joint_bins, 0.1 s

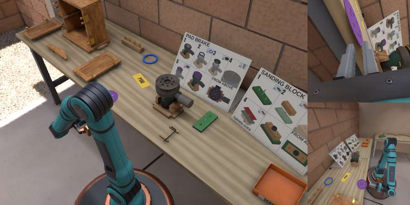R joints -91 0 142 -80 97 -119, 272 376 4, 98 -19 -1, -1 -14 99, 13. Base. Camera -327 -559 1084, 54 45 -71, 60 -80 -5

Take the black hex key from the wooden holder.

129 125 127 138 131 150 30 128 128 128
